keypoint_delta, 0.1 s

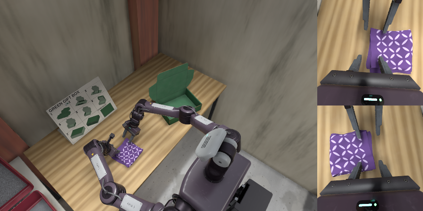R -199 1236 727, -39 86 -32, -75 -9 66, 50. L -270 1236 650, 24 86 45, 79 9 -60, 50. Base. Camera 2073, 1 77 64, 100 -1 0

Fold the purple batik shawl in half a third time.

R500499497498501503498498503 L502499501498501501499498502
